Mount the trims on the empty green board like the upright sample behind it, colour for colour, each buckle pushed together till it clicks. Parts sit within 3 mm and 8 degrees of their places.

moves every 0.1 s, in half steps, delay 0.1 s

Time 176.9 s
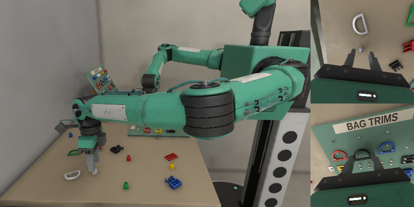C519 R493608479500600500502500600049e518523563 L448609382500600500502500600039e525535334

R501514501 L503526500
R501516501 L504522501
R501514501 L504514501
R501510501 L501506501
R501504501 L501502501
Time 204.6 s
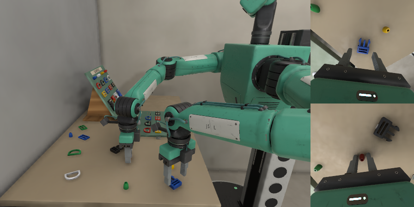C519 R475615402500600500502500600017e514537484 L518608368500600500579500561059e575531298

hold
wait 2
R502476504
R502456510
R504440537 L503496503
R506436566
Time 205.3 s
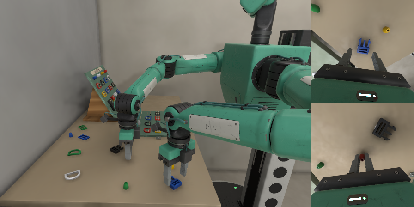C519 R474611403500600500502500600016e513534485 L518608368500600500579500561059e575531298

R505448593
R507468606e481466604
R507486612e488470605
R508494613e494480605
R508498613
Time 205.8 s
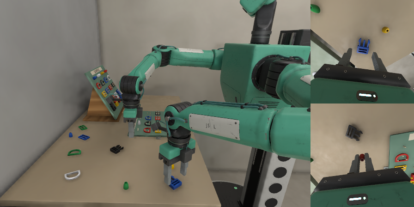C519 R476600426499600500502500600016e508523511 L518608368500600500579500561059e574531298

R507498614
R507498614
R507498612
R507498612
R507498612e528488593
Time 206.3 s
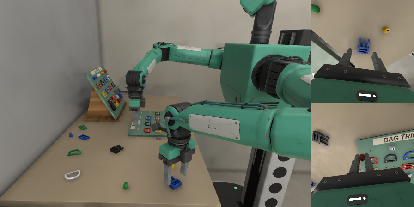C519 R477600456500600500502500600016e510520540 L518608368500600500579500561059e575531298

R507498612
R507498612
R507498612
R508500613
R507504612
